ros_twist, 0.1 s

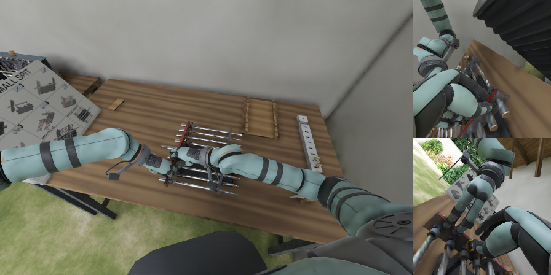R 418 -8 109, 30 44 -85, 49 69 53, 10, tips 14 32 103, 18 54 106, 3 54 105. L 383 30 93, 10 -14 -98, 45 89 -8, 2, tips 12 -32 104, 18 -46 106, 1 -46 105. Base. Camera 109 -23 613, 60 -17 -78, -25 -97 2

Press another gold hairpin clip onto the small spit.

right_twist: {linear: {x: -0.005, y: -0.017, z: -0.008}, angular: {x: -0.07, y: 0.03, z: 0.00}}
right_gripper: {position: 0.010}
right_thumb: {thumb_x: 0.000, thumb_y: 0.000, thumb_z: 0.000}
right_index: {index_x: 0.000, index_y: 0.000, index_z: 0.000}
right_middle: {middle_x: 0.000, middle_y: 0.000, middle_z: 0.000}
left_twist: {linear: {x: 0.001, y: 0.003, z: 0.000}, angular: {x: 0.00, y: 0.00, z: 0.00}}
left_gripper: {position: 0.000}
left_thumb: {thumb_x: 0.000, thumb_y: 0.000, thumb_z: 0.000}
left_index: {index_x: 0.000, index_y: 0.000, index_z: 0.000}
left_middle: {middle_x: 0.000, middle_y: 0.000, middle_z: 0.000}
cmd_vel: {linear: {x: 0.000, y: 0.000}, angular: {z: 0.00}}
